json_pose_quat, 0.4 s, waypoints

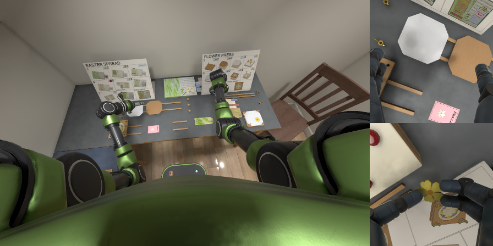R 668 -302 60, 27 4 -96, 44 89 15, 21, tips 0 -20 129, 12 19 130, -12 19 130. L 558 309 132, 47 9 -88, 33 -94 8, 126, tips 0 75 145, 12 -74 147, -12 -74 147. Base. Camera 94 -5 851, 41 -4 -91, -9 -100 0
{"right": {"position": [0.668, -0.302, 0.060], "rotation": [0.126, 0.234, 0.963, 0.050], "gripper": 0.021, "thumb": [0.000, -0.020, 0.129], "index": [0.012, 0.019, 0.130], "middle": [-0.012, 0.019, 0.130]}, "left": {"position": [0.558, 0.309, 0.132], "rotation": [0.003, -0.954, -0.173, -0.246], "gripper": 0.126, "thumb": [0.000, 0.075, 0.145], "index": [0.012, -0.074, 0.147], "middle": [-0.012, -0.074, 0.147]}, "base": [0.000, 0.000, 0.000]}

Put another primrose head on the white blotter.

{"right": {"position": [0.664, -0.322, 0.076], "rotation": [0.185, 0.392, 0.898, 0.078], "gripper": 0.018, "thumb": [0.000, -0.018, 0.128], "index": [0.012, 0.017, 0.130], "middle": [-0.012, 0.017, 0.130]}}
